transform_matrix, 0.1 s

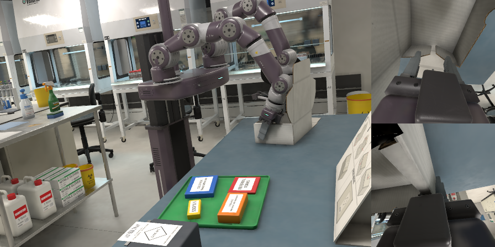R 425 -96 35, -43 -2 -90, 4 -100 0, 15. L 458 122 87, 1 0 -100, -100 -6 -1, 61. Base. Camera 1085 -1358 461, -62 75 -23, 78 60 -14
right matrix: 0.902 0.044 -0.430 0.425 0.040 -0.999 -0.018 -0.096 -0.430 -0.001 -0.903 0.035; gripper: 0.015
left matrix: 0.061 -0.998 0.010 0.458 -0.998 -0.061 0.002 0.122 -0.002 -0.010 -1.000 0.087; gripper: 0.061
base: 0.000 0.000 0.000

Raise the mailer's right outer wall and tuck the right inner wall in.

right matrix: 0.899 0.036 -0.436 0.426 0.028 -0.999 -0.025 -0.098 -0.436 0.010 -0.900 0.035; gripper: 0.007
left matrix: 0.061 -0.998 0.002 0.456 -0.998 -0.061 0.001 0.123 -0.001 -0.002 -1.000 0.078; gripper: 0.062
